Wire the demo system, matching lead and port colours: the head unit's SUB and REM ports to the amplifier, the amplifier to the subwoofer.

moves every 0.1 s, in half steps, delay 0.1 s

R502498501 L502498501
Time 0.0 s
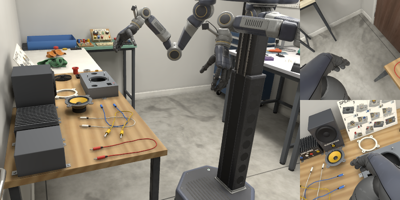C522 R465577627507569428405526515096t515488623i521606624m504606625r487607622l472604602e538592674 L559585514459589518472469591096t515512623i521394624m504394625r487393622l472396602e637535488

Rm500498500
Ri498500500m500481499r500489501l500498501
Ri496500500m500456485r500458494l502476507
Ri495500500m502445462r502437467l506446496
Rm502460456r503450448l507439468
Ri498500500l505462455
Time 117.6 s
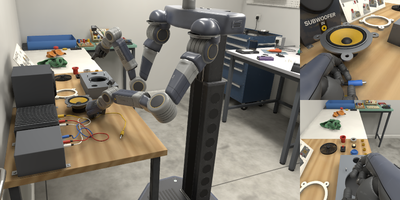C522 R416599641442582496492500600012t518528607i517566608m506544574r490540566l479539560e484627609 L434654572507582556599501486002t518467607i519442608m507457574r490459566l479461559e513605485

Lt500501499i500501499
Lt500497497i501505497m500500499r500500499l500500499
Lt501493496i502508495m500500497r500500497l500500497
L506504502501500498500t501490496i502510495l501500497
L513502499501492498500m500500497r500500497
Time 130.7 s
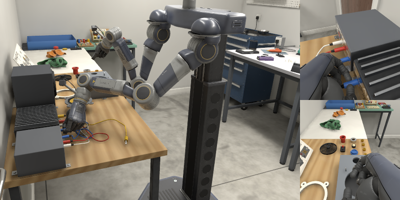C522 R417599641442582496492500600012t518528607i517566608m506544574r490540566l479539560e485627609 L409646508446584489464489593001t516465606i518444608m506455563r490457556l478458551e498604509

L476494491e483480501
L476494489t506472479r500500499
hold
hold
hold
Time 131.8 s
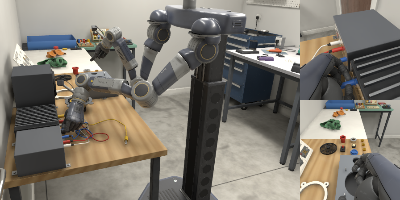C522 R417599641442582496492500600059t518503621i515598616m505558602r489544588l479538571e485627609 L407646508446584489464489593000t514464605i518442609m506455563r490457556l478458551e496602509

Rt496471486i503522492m500559498r499577505l487582506
Rt499489490i503508496l494558485
Rm500513495r501517491l499525482
Rt501499498l502508491 Lt508474482i507527478
R498500493501490496500l501504495 L493496496t504486492i503515491
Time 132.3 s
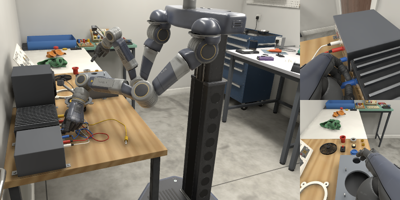C522 R417599641442582496492500600096t515464606i521630607m504630608r488630605l469622587e485627609 L407646508446584489464489593000t514464605i518442609m506455563r490457556l478458551e496602509

R496502486502476492500 L502498501t500501500i500501500
R496504478503468490500 L504498501t500502500i500498500
R498506472503466490500 L504498501t499503500i499497500
R499508466503464488500 L513486498t500504500i500496499
R498508462503464488500 L529464494t501504500i500496499m500501503r500501502l500501501
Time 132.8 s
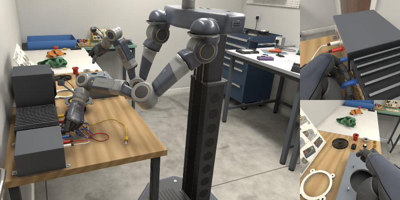C522 R415601635452586484468499595096t515464606i521630607m504631608r488631604l469625583e484627610 L408646508446583489464489593003t513466606i518440609m506455563r490457556l478458551e496603508

R496508455505464491500 L547446482500506500500t502506500i499494499m500501505
R495510453505466491500 L565436471499514498500t503504501m500502507r500502506l500501503
R493512450507466490500 L575434463499524498500m500501507r500501504l501502506e561524434
R493512450507464491500 L581436459499532498500i500499500m500500505e572522429
R495512453507464491500 L581440457497536495500t501500500m500500503r500502503l500500503e579520435
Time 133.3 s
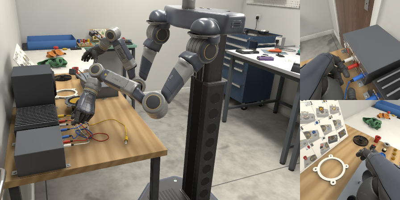C522 R414605623468591475438499579096t515464606i521630607m504631608r488631604l469625583e484626609 L423630501445584496477490597012t516472606i517434608m506457572r490459561l478460556e507608496

R494514455509466492500 L583442457497538495500m500500502r500502503l500500502e581516444
R493514452509466492500 L583442457497538495500r500501503e583512449
R493514452508464494500 L584444455497538497500e586508456
R493514452508464494500 L582446455497538497500r500499501l501500501e588506463
R495514453510466495500 L584448455497540495500r500499501e585502470
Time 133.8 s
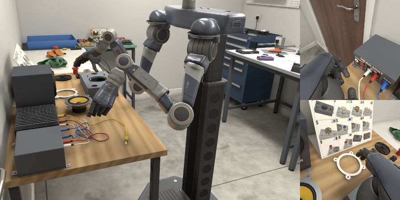C522 R412609609483595474416500554096t515464606i521630607m504631608r488631604l469625583e484626609 L445615490450586512512493599012t517472606i517434608m506457574r490461565l478461559e530612481

R495514453509466496500 L584448453497538495500e584498476
R494516455509464496500 L584448453497538497500e583496480
R494518455511464497500 L584450453496538499500e582492484
R492518454511466497500 L586452454496538499500
R494520455511466499500 L587454452497538497500
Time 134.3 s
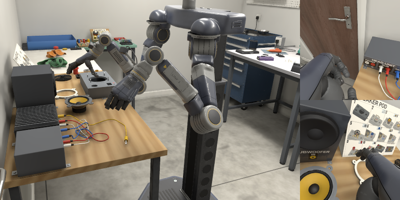C522 R411614596495598481403500523096t515464606i521630607m504631608r488631604l469625583e484626609 L468601477459587526546496589012t517472606i517434608m506457574r490460566l479460560e553612475

R494520455511466499500 L586456454495540496500
R496522455511466499500 L586456454494540498500
R496524457510464501500 L586458454496538499500
R496526463510464501500 L588462455496538499500
R496526470510466503500 L588466455496540499500e546472490
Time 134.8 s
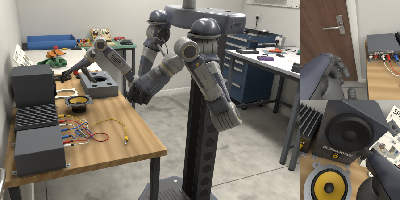C522 R409620584501600491401500489096t515464606i521630607m504631608r488631604l469625583e484626608 L492590464471589534574498567012t517472606i517434608m506457574r490460566l479460560e570608474

R498524479512466503500 L578478460496540501500e540474493
R501522488512466503500 L563496468496540501500e540476499
R501516496507474504500 L539504480496528499500e534480499
L516502494498512499500
hold
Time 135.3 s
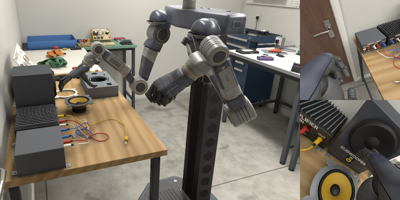C522 R409626580499600501407500462096t515464606i521630607m504631608r488631604l469625583e485627610 L509587455482591538591500541012t517472606i517434608m506457574r490460566l479460560e581601473

R499498502
hold
hold
hold
L500498506
hold
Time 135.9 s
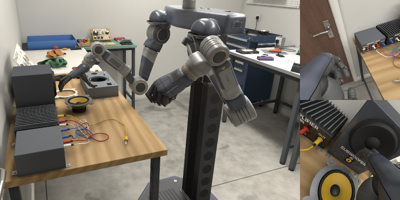C522 R409626580499600500407499462096t515464606i521630607m504631608r488631604l469625583e485627610 L509587455483591539591500541012t517472606i517434608m506457574r490460566l479460560e582601473

hold
hold
R501522504
R501544504
R500556506
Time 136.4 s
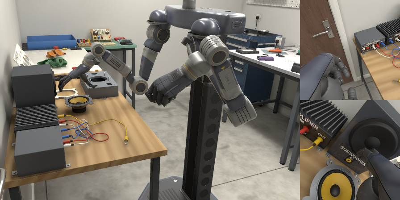C522 R408628580499600500407499462096t515464606i521630607m504631608r488631604l469625583e486628611 L509587456483591539591500541012t517472606i517434608m506457574r490460566l479460560e582601473

R501556504
R501550504
R501540502
R501522502
R501506502
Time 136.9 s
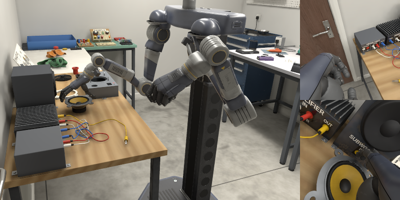C522 R408642580499600500407500462096t515464606i521630607m504631608r488631604l469625583e494631614 L509587456483591539591500541012t517472606i517434608m506457574r490460566l479460560e581601473

hold
Rt500503504i500495504m500495504r500496504l501497504
Rt500504505i500494505m500494505r500495505l501496505
Rt500504504l501497504
Rt500499499i500495504m500495504r500495504l501496504
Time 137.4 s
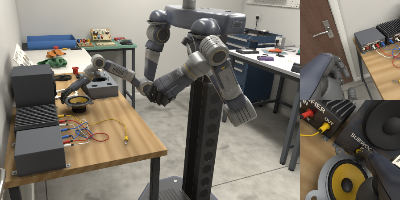C522 R408642580499600500407499462096t515466609i521625611m504626612r488627608l470622587e495631615 L509587456483591539591500541012t517472606i517434608m506457574r490460566l479460560e581601473

Rt500502500i500499500m500500499r500494504l501495505
Rt500504502i500499500m500500499
Rt500505503i500499500
Rt500505504i500497502m500499501r499498502l501499502
Rt500504503
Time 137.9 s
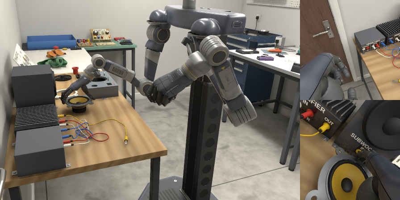C522 R409642580499600500407500462096t515468610i521623612m504624613r488621612l471617593e494631615 L509587456483591539591500541012t517472606i517434608m506457574r490460566l479460560e581601473

Rt500503502 L501500502
Rm500499501r500499501
R501502502
R510500507
R524500511
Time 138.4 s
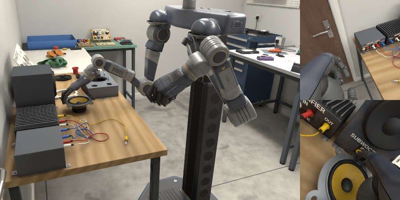C522 R409642580499600500407499462096t515468610i521623613m504623614r487620614l472615595e494631615 L509587455483591539591500541012t517472606i517434608m506457574r490460566l479460560e582601473

R533502516t500503502i499496502m500499500r500497501
R539502517i499495503m500498501
R535502516t499503502i499494503m500497501
R528502512t499504503i500494503r501498501
R518502509t499505503i500493503m500497501
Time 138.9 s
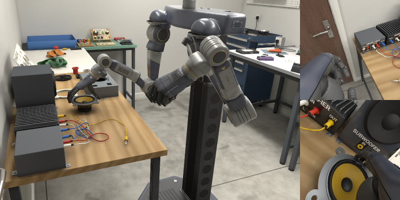C522 R416642583499600500407499462096t515470611i521623612m504623614r487619614l472615595e501632618 L509587455483591539591500541012t517472606i517434608m506457574r490460566l479460560e582601473

R509502507501498498500t500505503i500493504r501497501l499500500
Rt500506504m500497502
R501502502t500507504i499493503m500497501r500497501
R501500502t500508505i499492504m500496502l500501499
Rt500509505i499490505m500495502l500500499
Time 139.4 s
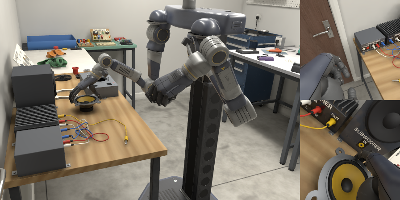C522 R417642584500600500408500462096t516471613i521622613m504622615r487619614l472613596e502632618 L509587455483591539591500541012t517472606i517434608m506457574r490460566l479460560e582601473

Rt499507504i499489506m501493503
hold
Rt498505503i499491505m501495502l499502499
Rt499502501i500496502m500498501r500499501l500501499
Rt500500499i500501499m500501499r500501500
Rt501497498i500502498m500502498r500502498l500501499
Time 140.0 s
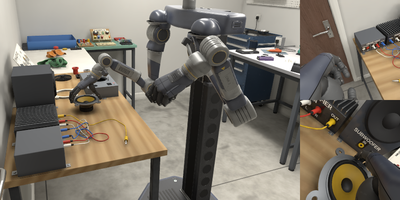C522 R417642584500600500408500462096t516472614i521623613m504623615r487620614l472612597e502632618 L509587455483591539591500541012t517472606i517434608m506457574r490460566l479460560e582601473

Rt500495497i500502498m500502497r500503497l500503498
Rt500495497i500503497m500503497r500503497l500504496
R501498502t500494493i500505495m500506494r501509492l500509491
Rt499495494l497512487
Ri500502498m500503497l497510488
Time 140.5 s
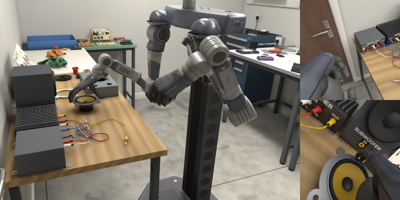C522 R418642584500600501408500462096t516466610i522628609m504628610r487625609l472616594e502632618 L509587455483591539591500541012t517472606i517434608m506457574r490460566l479460560e582601473

Rl499505495
R499498502m500500501l500501498
R501486502
R503468503l500501499
R501448502
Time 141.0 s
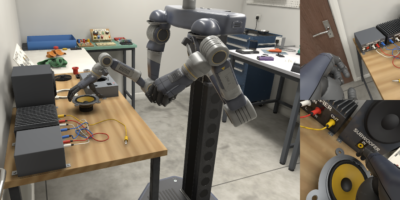C522 R418640584500600500408500462096t515463606i522630607m504631608r488631604l469625583e501632618 L509587455483591539591500541012t517472606i517434608m506457574r490460566l479460560e582601473

R501432502
R501432502
R501442502
R501466502
R501488502
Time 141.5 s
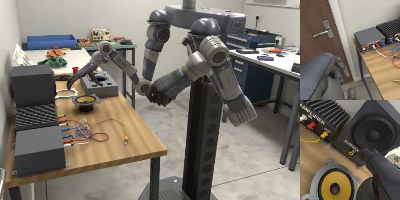C522 R418624584499600500408500462096t515463606i522630607m504631608r488631604l469625583e491630613 L509587455483591539591500541012t517472606i517434608m506457574r490460566l479460560e582601473

R501498502
hold
R501500502
Rt500502502i499498503m500496502r500499501
Rt500507508i497491509m500469507r499484508l500496505
Rt501515513i495482514m501432495r500444508l502472520
Rt501520513i495479513m502426473r502417479l507431514
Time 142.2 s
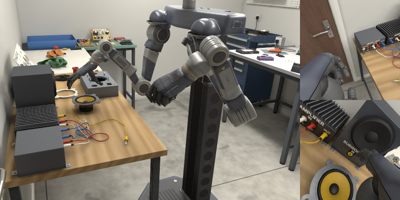C522 R418624584500600500408500462096t515466609i520628610m504621612r487627607l469624584e490629613 L509587455483591539591500541012t517472606i517434608m506457574r490460566l479460560e582601473

Rt502517509i497484508m502449460r503432459l509421480
Rr503468457l506447458
Rt499505502m501493489l502484465
Rm500498496l500499485
Rr500500497l501500495
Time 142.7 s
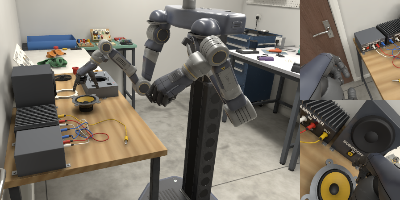C522 R418624584500600500408500462073t517487623i516606623m506544576r490540569l478539565e490629613 L509587455483591539591500541012t517472606i517434608m506457574r490460566l479460560e582601473

R502498501498502499500t499509501i499490502
R513494491492512498500t499515501i499481498
R527490479485524496500t500515498i500483496
R542488464481528494500t500512493i500486487
R551486452481528494500t501512485i501488485
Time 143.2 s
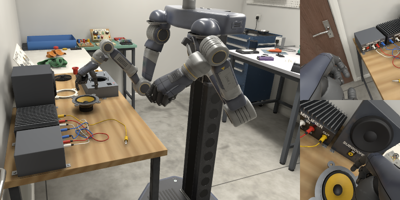C522 R421623581501600495404500470049t515502624i515588622m506543574r490540566l479539560e491630612 L509587456483591539591500541012t517472606i517434608m506457574r490460566l479460560e582601473

R557484446480528496500t501510485i502489489
R560488444480528498500t501511489i502490495
R562492445480528498500t501512495i501494499
R559498448482528499500t501510499i500495500
R545508461481528501500t500502500i500496500
